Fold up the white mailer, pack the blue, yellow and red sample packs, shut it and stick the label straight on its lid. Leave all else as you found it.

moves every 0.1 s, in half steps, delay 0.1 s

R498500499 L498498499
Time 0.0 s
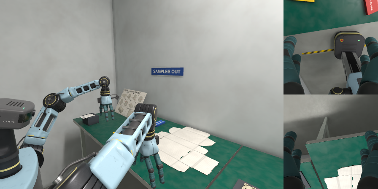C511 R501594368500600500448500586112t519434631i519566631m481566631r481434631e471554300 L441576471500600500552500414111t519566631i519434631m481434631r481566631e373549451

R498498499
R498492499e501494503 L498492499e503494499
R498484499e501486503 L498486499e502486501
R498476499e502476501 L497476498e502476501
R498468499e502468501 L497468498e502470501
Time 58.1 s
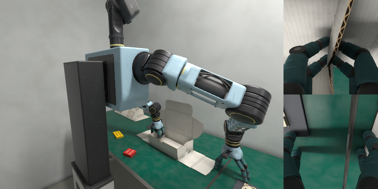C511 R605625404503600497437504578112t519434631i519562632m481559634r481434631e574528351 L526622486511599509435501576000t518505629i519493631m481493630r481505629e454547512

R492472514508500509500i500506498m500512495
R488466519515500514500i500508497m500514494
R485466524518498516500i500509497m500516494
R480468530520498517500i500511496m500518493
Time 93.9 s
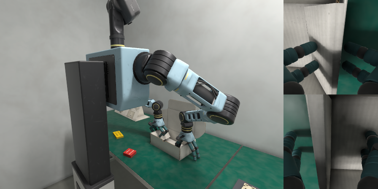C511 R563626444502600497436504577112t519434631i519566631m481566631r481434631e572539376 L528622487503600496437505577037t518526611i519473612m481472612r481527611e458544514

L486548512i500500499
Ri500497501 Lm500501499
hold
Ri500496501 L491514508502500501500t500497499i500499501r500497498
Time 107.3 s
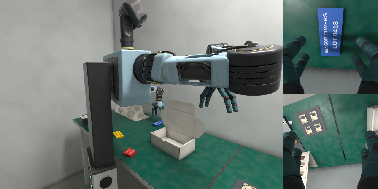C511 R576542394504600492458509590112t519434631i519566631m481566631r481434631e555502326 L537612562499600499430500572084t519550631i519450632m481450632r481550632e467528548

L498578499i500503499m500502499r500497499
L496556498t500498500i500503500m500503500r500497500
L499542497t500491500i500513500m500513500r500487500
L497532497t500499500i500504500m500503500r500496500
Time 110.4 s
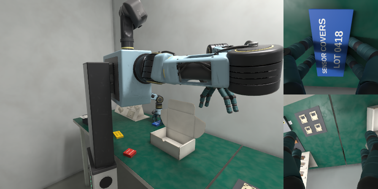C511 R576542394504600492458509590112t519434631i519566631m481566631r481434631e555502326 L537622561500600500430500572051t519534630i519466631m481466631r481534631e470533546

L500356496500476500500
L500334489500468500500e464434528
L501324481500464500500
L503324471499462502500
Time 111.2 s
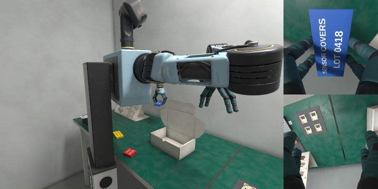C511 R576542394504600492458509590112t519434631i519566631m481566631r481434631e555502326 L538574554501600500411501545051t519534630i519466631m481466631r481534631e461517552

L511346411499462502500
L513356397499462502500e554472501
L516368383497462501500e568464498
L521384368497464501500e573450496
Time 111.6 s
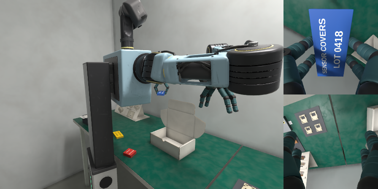C511 R576542394504600492458509590112t519434631i519566631m481566631r481434631e555502326 L541546538501600501403501522051t519534630i519466631m481466631r481534631e468511553

L523402353497464501500e582432491
Re500498500 L524428341499462502500e588424483
L523452332499462502500e594424472
L522484329499462502500e598440463
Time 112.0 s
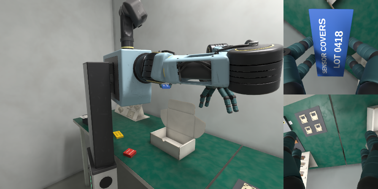C511 R576542394504600492458509590112t519434631i519566631m481566631r481434631e555502326 L544534517500600500400500504051t519534630i519466631m481466631r481534631e477503552

L524512330497462501500e604468453
L523544336497462501500e602490448
L520572344498462499500
L518598358498462499500
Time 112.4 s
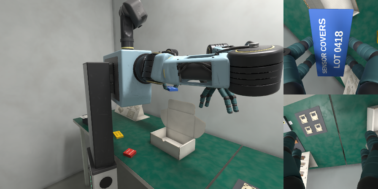C511 R576542394504600492458509590112t519434631i519566631m481566631r481434631e555503326 L548537490499600501401499483051t519534630i519466631m481466631r481534631e494496545

L517618373496462498500
L513636392496462498500
L509648411497462497500
L505660431499462497500
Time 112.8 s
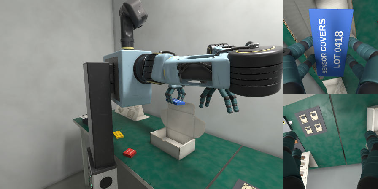C511 R576542394504600492458509590112t519434631i519566631m481566631r481434631e555503326 L551559468499600501408499460051t519534630i519466631m481466631r481534631e510505532

L504666445499462497500
L501672461499462497500
L497666475497464497500
L496620488
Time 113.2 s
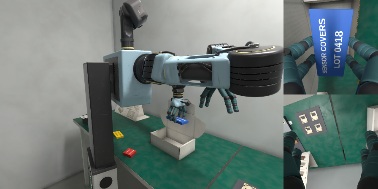C511 R576542394504600492458509590112t519434631i519566631m481566631r481434631e555503326 L552586460499600501419499442051t519534630i519466631m481466631r481534631e513519525

L493566495499486497500
L496524498
hold
hold
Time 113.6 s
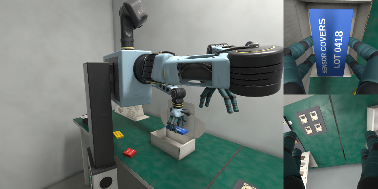C511 R576542394504600492458508590112t519434631i519566631m481566631r481434631e555503326 L552594460499600500423500437051t519534630i519466631m481466631r481534631e513523523

hold
hold
hold
L497498503
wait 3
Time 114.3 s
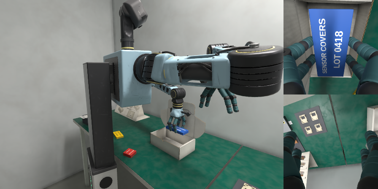C511 R576542394504600492458508590112t519434631i519566631m481566631r481434631e555503326 L552595460500600500423500437051t519534630i519466631m481466631r481534631e513523524

L496534498500502500500
L495568496
L495592496498504499500
L496596498
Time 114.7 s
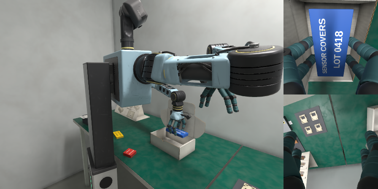C511 R576542394504600492458508590112t519434631i519566631m481566631r481434631e555503326 L552603459499600500422499437051t519534630i519466631m481466631r481534631e512527522

L496596500
L496594500501500498500e496538472
L496576500
L497556501
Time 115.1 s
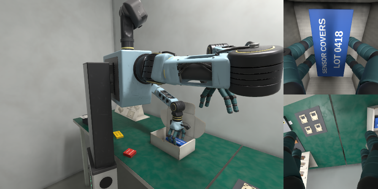C511 R576542394504600492458508590112t519434631i519566631m481566631r481434631e555503326 L552616459499600500422499438051t519534630i519466631m481466631r481534631e511533519

L497540501
L497532501t500489499i500520496m500520496r500481497
L497522501t500496499i500507499m500507499r500494499
L497512501t500501500i500499500m500499500r500501500
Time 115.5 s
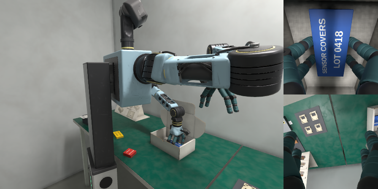C511 R576542394504600492458508590112t519434631i519566631m481566631r481434631e555503326 L552624459500600500422500438051t519534631i519466631m481466631r481534631e511536516

Lt500503500i500497500m500497500r500503500
Lt500504500i500495500m500495500r500504500
Lt500509500i500491500m500491500r500508500
Lt500507500
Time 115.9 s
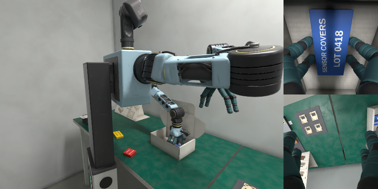C511 R576542394504600492458508590112t519434631i519566631m481566631r481434631e555503326 L552625459500600500422500438062t519539631i519461631m481461631r481539631e511537515

Li500495500m500495500r500505500
Lt500501500r500502500
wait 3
R493474517504512502500 L497456501
R489462532509526504500 L497412501
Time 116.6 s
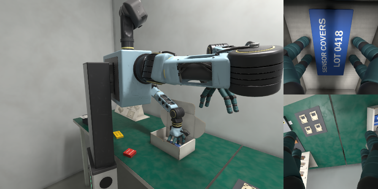C511 R576542394504600492458508590112t519434631i519566631m481566631r481434631e555503326 L552625459500600500422500438071t519544631i519456631m481456631r481543631e511537515

R487494540513536505500 L497376501e511440537
R490542535513538505500 L499362502500502500500
R493556521509528504500 L499352502499508502500
R494538508 L497342501499516502500
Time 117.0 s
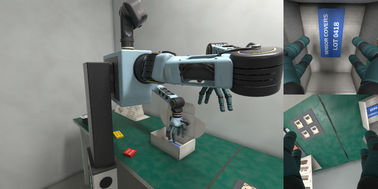C511 R575544400500600499477501597112t519434631i519566631m481566631r481434631e557504328 L552603459501600500421500439071t519544631i519456631m481456631r481543631e512527522

R495514502 L497336503499522502500
L498332506502524501500e511418520
L499332508502524501500
L498332510501524503500
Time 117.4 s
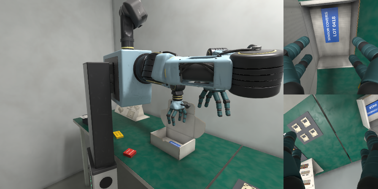C511 R575546400500600500480500598112t519434631i519566631m481566631r481434631e557504328 L552579460501600499415500447071t519544631i519456631m481456631r481543631e513518526

L499332513501524503500
L498332514501526503500
L499332517502526501500
L499332519502526501500e498416499
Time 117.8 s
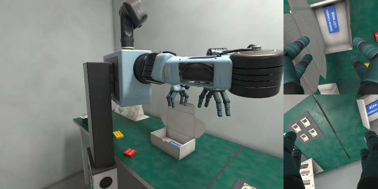C511 R575546400500600500479500598112t519434631i519566631m481566631r481434631e557504328 L552552462500600500409500460071t519544631i519456631m481456631r481543631e514505528

L499332523499526502500e490396498
L499334528499524502500e479380498
L499334532499524502500e466368494
L500334537500524500500e457368489
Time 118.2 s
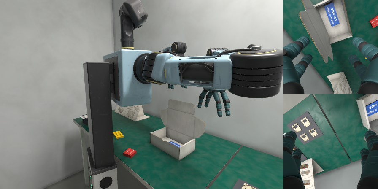C511 R575546400500600500479500598112t519434631i519566631m481566631r481434631e557504328 L553523466500600499403500474071t519544631i519456631m481456631r481543631e511485528

L500338546500526500500e449374483
L502342557500526500500e443386480
L505354576500524500500e439402481
L506376594500524500500e439420485
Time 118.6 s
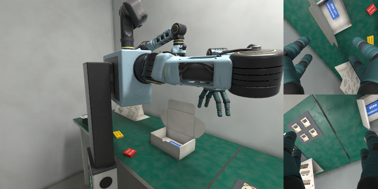C511 R575546400500600500479500598112t519434631i519566631m481566631r481434631e557504328 L554500473500600499401500487071t519544631i519456631m481456631r481543631e504470527

L507438612501524498500e447462512
L508508620501524498500e460506539
L506578609503524499500e470542561
L506624589502524501500e477560564
